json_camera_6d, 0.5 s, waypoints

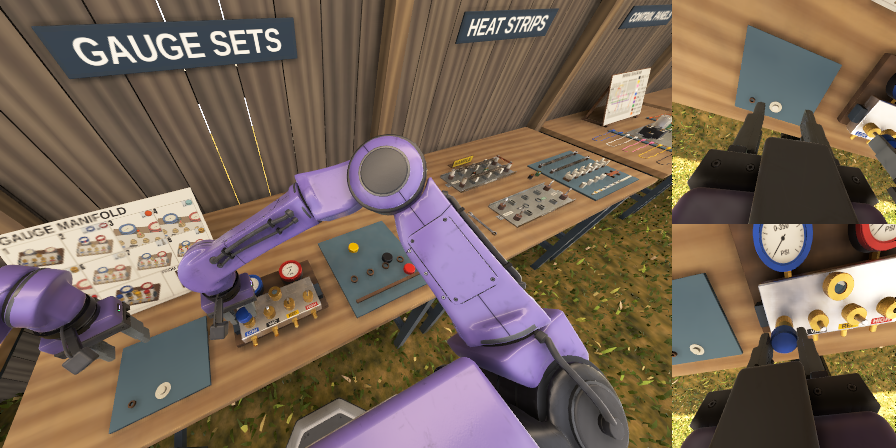R -225 217 543, 0 70 72, 90 -31 30, 35. L -430 245 460, 0 70 72, 82 -41 40, 50. Base. Camera 644, 0 -70 -72
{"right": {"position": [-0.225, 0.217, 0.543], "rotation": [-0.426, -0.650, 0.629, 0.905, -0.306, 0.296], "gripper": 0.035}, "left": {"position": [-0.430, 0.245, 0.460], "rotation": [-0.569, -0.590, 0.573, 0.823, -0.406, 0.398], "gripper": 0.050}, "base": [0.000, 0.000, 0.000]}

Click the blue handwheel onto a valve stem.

{"right": {"position": [-0.225, 0.222, 0.548], "rotation": [-0.426, -0.650, 0.629, 0.905, -0.306, 0.296], "gripper": 0.000}, "left": {"position": [-0.430, 0.245, 0.460], "rotation": [-0.569, -0.590, 0.573, 0.823, -0.406, 0.398], "gripper": 0.050}, "base": [0.000, 0.000, 0.000]}
